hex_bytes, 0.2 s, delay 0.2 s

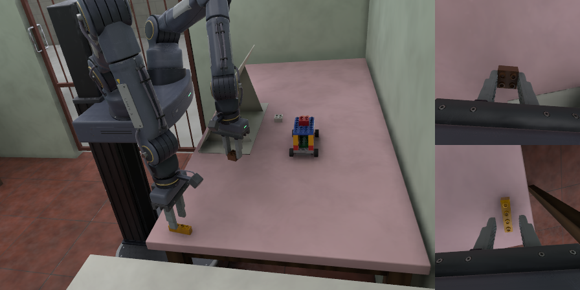R -193 631 728, 0 100 0, -39 0 -92, 36. L -31 608 985, 0 100 0, -82 0 58, 30. Base. Camera 1417, -7 50 86, 99 14 0

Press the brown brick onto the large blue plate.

800800800800800800AB063A5E26F97FA8046DBFEE800800800
